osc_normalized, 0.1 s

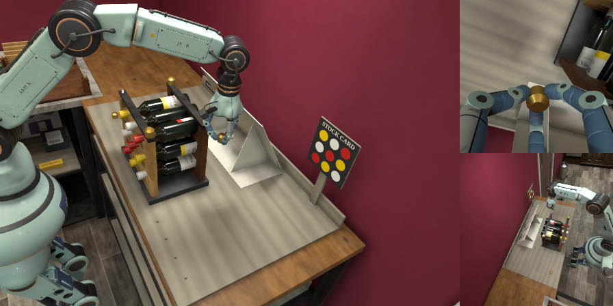R 541 -221 278, -3 -3 -100, 20 98 -3, 19, tips 0 -16 145, 16 9 145, -15 9 145. Base. Camera 121 -854 868, 44 62 -65, 86 -50 11

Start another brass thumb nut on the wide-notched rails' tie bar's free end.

[-0.025, 0.103, 0.088, 0.001, -0.011, 0.173, 0.94, 0.000, 0.000, 0.000, 0.000, 0.000, 0.000, 0.000, 0.000, 0.000, 0.000, 0.000, 0.000]
